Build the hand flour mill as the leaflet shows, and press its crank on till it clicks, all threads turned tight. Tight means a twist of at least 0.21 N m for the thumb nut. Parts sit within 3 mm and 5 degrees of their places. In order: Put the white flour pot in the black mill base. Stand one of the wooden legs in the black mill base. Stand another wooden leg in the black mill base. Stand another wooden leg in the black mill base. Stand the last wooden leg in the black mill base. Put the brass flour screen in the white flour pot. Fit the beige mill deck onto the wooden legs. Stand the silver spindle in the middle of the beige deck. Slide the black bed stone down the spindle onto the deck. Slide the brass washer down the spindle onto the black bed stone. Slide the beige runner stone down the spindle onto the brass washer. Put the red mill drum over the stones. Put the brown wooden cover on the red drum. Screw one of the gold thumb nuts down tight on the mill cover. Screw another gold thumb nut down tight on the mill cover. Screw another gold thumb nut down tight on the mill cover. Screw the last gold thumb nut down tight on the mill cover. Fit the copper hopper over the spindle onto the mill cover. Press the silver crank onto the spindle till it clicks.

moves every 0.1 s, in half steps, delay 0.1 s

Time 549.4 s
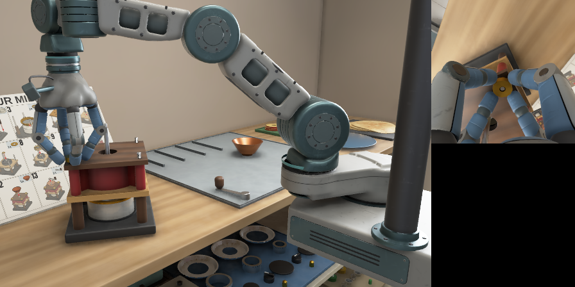C515 R426556435500600500448500586030t500474656i524500657m500523657r476500657e493499431

Rr495500501
hold
Rr497500501
hold
Rt500499500
hold
R500488500
R498466500r498500501
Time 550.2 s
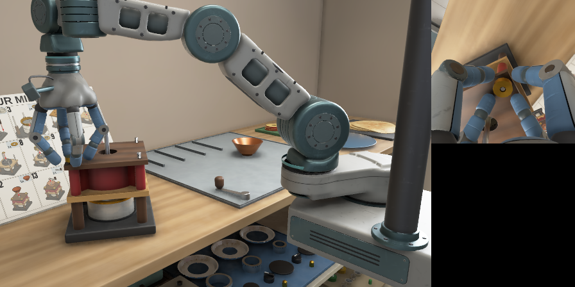C515 R426555435500600500448500586040t500471657i530500657m500529657r470500657e493499431

R500448504498500502500r501500500e530458558
R502440504498500506500e527468548
R500436500497500508500e514484525
R496436500499500508500
R505434510499502508500t500501500i497500499m500498499r504500499
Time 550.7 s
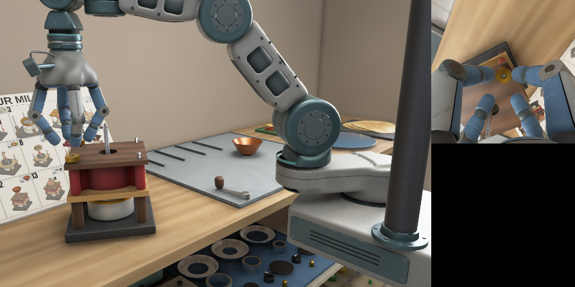C515 R426542435496600500448498585040t500470657i530500657m500529657r470500658e500491441

R526428528499504512500t500506498i489500496m500490496r512500496
R547442545497506512500t500502499i495500498m500496499r505500498
R565476567500508506500t500507497i489500496m500489496r511500495
R573510577500508502500t500497502i506500503m500505503r494500503e590458565
R575526577500508500500t500497502r494500503e589468572
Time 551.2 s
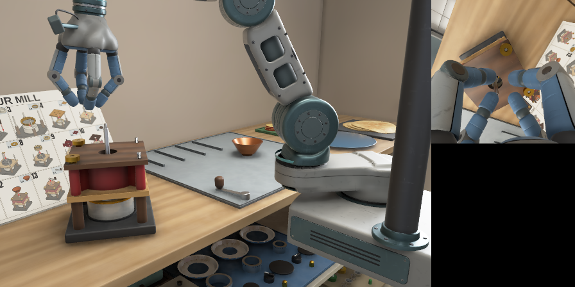C515 R435530444488599499452495588030t500474655i522500655m500523655r478500655e513482446

R577532580500508500500i508500503e582476554
R575534573502508500500r496500501e578484538
R573536571502510498500e572490529
R573534575500510498500e567494523
R573534577500508498500
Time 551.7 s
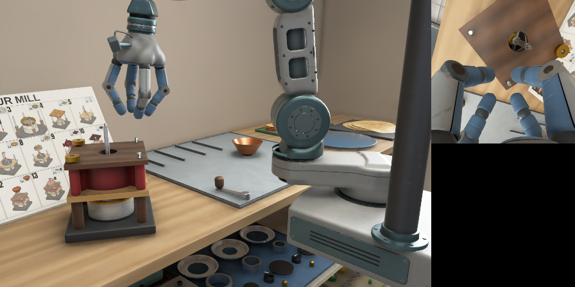C515 R455538464487599502459493591038t500472657i528500657m500528658r472500657e535476460

R573534575502508498500
R573536575502508498500
R573536575502510498500
R573534575502510498500
R573534575502508498500
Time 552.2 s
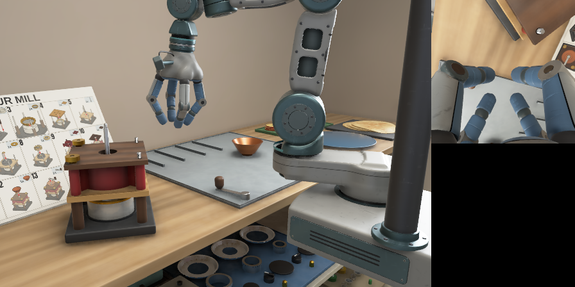C515 R474548485488599503467493594038t500472657i529500657m500528658r471500657e551477464

R573534573502508498500
R575534573502510498500
R575534571502510498500
R577534572502508496500
R577534570502508496500
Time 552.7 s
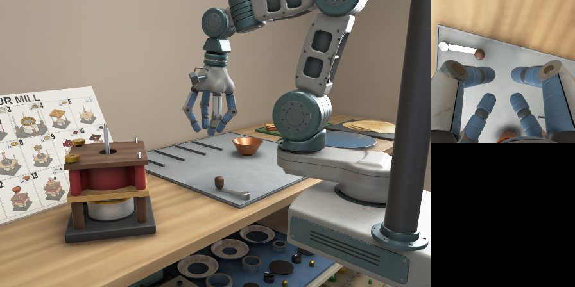C515 R496558507489599506475492597038t500472657i529500657m500528658r471500657e563479466

R579534568502510496500
R582536564500510496500
R584536562500508496500
R584534562498508494500
R584534560498510494500
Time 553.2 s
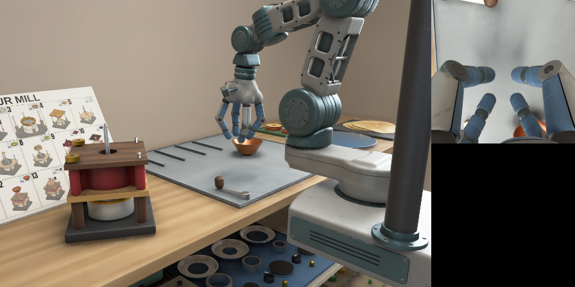C515 R516567523493599507482492598038t500472657i529500657m500528658r471500657e566479468

R586536558498510496500
R588534556498508496500
R590534555498508496500
R591534553496508496500
R589532546494508496500
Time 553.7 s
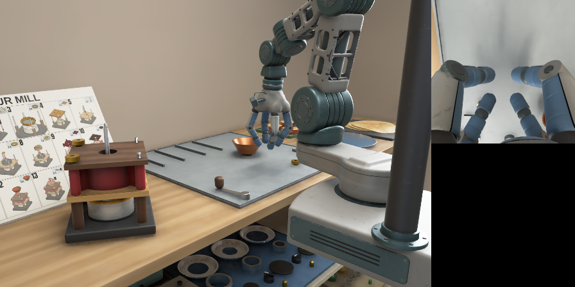C515 R539577539497600505490495599038t500472657i529500657m500528658r471500657e567477478

R585530542496508496500
R572526535496508498500
R552520526
R533512516498502498500
R514504505500502498500
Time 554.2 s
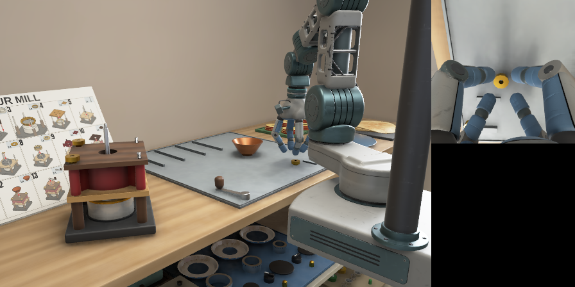C515 R560584549499600500496500600038t500472657i529500657m500528658r471500657e570476492

hold
hold
hold
R498508502500506500500
R498518502500510500500
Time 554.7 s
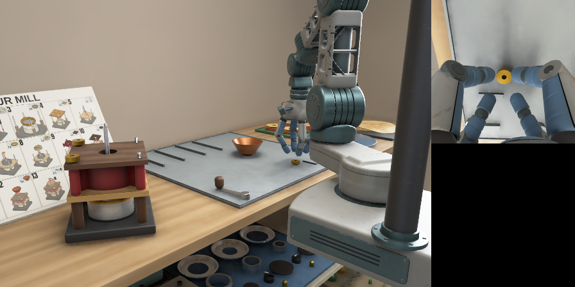C515 R562585550500600500497500600038t500472657i529500657m500528658r471500657e571476493

R500530502500512500500
R500536502500510500500
R500536500500506500500
R500530500
R500518498
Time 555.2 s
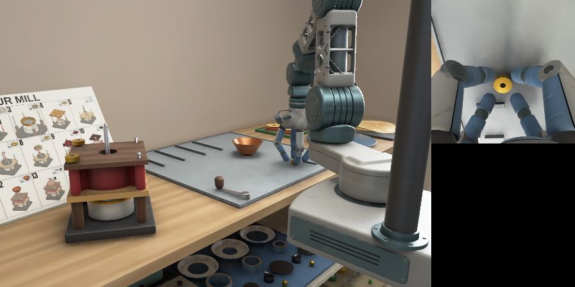C515 R561592550500600500505500600038t500472657i529500657m500528658r471500657e569476500

hold
hold
Rt500504500i495500500m500495500r505500500
hold
Rt500505500
Rt500505500i495500500m500494500r505500500
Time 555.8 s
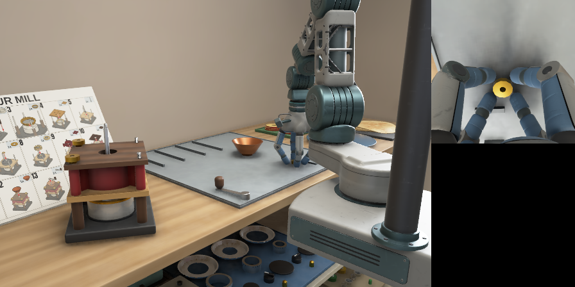C515 R561594551500600501505499600033t500475657i525500657m500527658r475500657e569477501

Rt500505500i495500500m500494499r505500500
Rt500505500m500493499r505500500
R500504496t500499500i501500500m500493499r499500500
Ri501500500m500493499
Rt500504499i494500498m500495498r506500498
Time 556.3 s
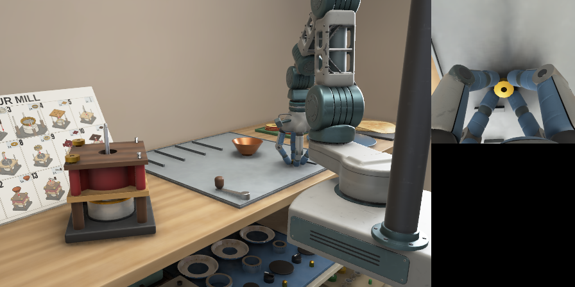C515 R561594551500600501505499600024t500480658i522500658m500523658r478500658e569477501

Rt500511496i485500494m500487494r515500494
Rt500515493i478500489m500480489r522500489
Rt500514492i478500488m500478488r522500488
Rt500514493m500479489r521500489
Ri479500489m500480489
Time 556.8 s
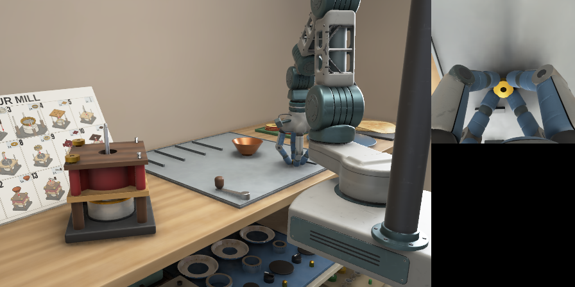C515 R561594550500600500505500600021t500481657i520500657m500520657r480500657e569477501

Rt500513494
hold
hold
R498478498500498500500
R490456495500490500500
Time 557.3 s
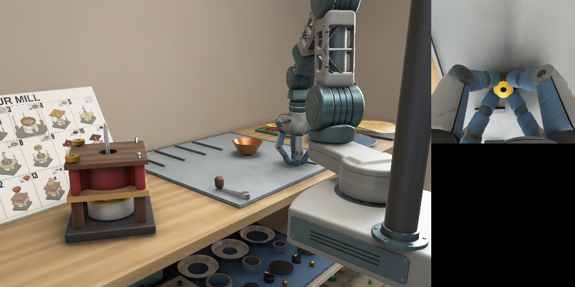C515 R561594550500600500505500600021t500481657i520500657m500520657r480500657e569477501

R461446485500464500500
R432452473500436500500
R412460466500416500500
R407466461498408500500
R405468457498406500500
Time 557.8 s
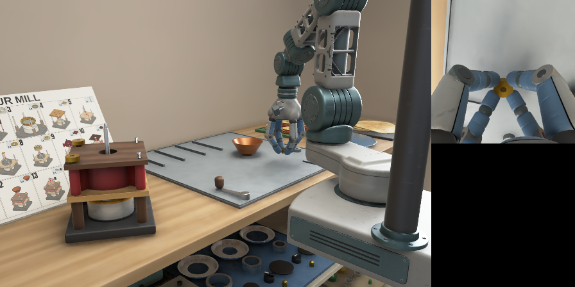C515 R546582544500600501456499590021t500481657i520500657m500520657r480500657e568476488

R407470453500406500500
R409468449500406500500
R412468446500406500500
R412470444498406500500
R414470442498404500500
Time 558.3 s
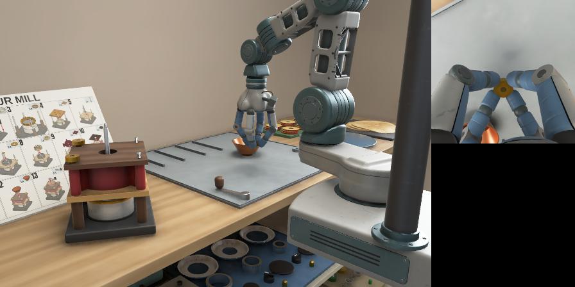C515 R524574532500600501405500531021t500481657i520500657m500520657r480500657e567476484

R416470440498404502500
R418468438498406502500i479501489m500481490r521501489
R418468436500406502500
R418468436500406500500
R418468436500406500500i479501489r521501489
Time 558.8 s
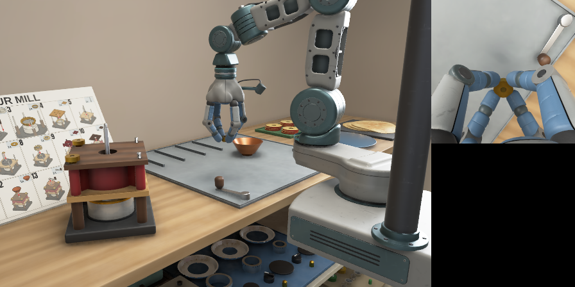C515 R501565516500600500416500446021t500481657i520500657m500520657r480500657e562476485

R418470434498404500500i479501489r521501489
R420470434498404500500i479501489r521501489
R420470434500406502500i479501489r521501489
R420468434500406502500i479502489r521502489
R420468434500404502500i479502489r521502489
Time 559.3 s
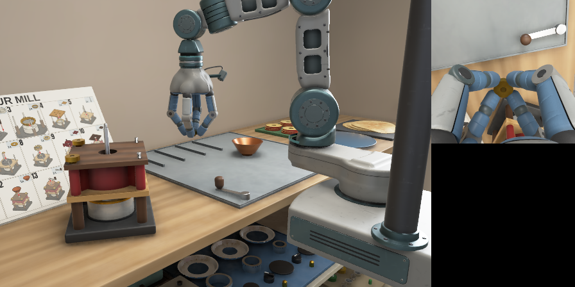C515 R480557498501600500489500401021t500481657i520500657m500520657r480500657e549476485

R420470434500404500500i479502489r521502489
R420470434500406500500i479502488r521502488
R424472436498412500500i479502488r521502488
R432474443498420502500i479502488r521502488
R447480458500436502500i479502489r521502489
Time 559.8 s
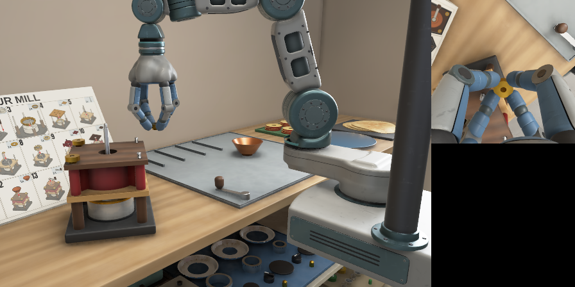C515 R459549480501600500569499428021t500481657i520500657m500520657r480500657e530480480

R464486469500456502500i479502489r521502489
R483492483500476502500i479502489r521502489
Ri479502489r521502489
R500498502i479502489r521502489
Ri479502489r521502489
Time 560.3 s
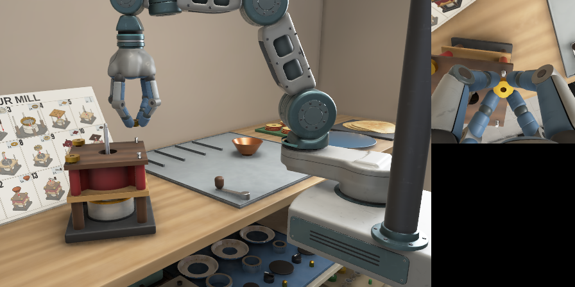C515 R450545473500600500590500457021t500481657i520500657m500520657r480500657e522482477

Ri479502488r521502488
Ri479502488r521502488
R500504500i479502489r521502489
R500510502i479502489r521502489
R500512502i479502489r521502489
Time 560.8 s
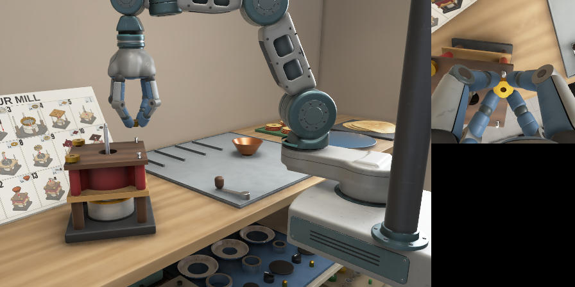C515 R450546473500600500590500456021t500481657i520500657m500520657r480500657e522482477

R500510502i479502489r521502489
R500510500i479503488r521503488
R500510500i479503488r521503488
R502510500i479503489r521503489
R502510500i479503489r521503489
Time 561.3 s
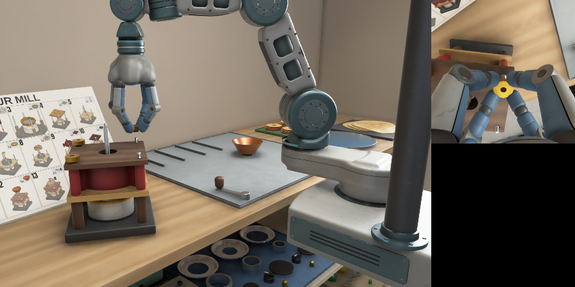C515 R450549473500600500590500456021t500481657i520500657m500520657r480500657e522482477

R500510500i479503489m500482491r521503489
R500510500i479503489r521503489
R500510500i479503488r521503488
R500508500i479503488r521503488
R500510500i479503488r522503488
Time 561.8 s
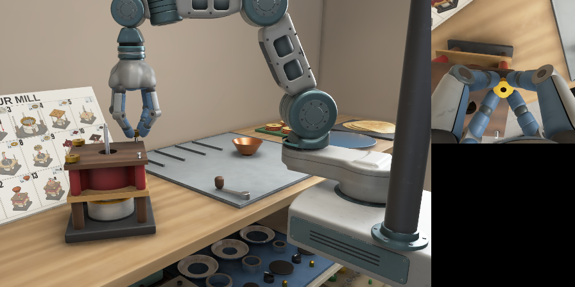C515 R450552473500600500590500456021t500481657i520500657m500520657r480500657e522482477

R500510500i479503489r521503489
R500510500i479503489r521503489
R500510500i479503488r522503488
R500508500i479503488r522503488
R500500500i479503488r522503488
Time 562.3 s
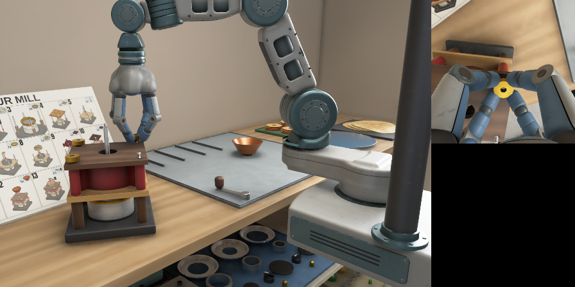C515 R450554473500600500590500456021t500481657i520500657m500520657r480500657e522483477

Ri479503488r522503488
Ri479503488r522503488
Ri479503488r522503488
Ri479503488r522503488
Ri479503488r522503488
R500500500500506500500i479503489r521503489
R500500500500546500500t500512494i480503489m501483491r521503489
R500500500500592500500i480503490m501483492r520503490
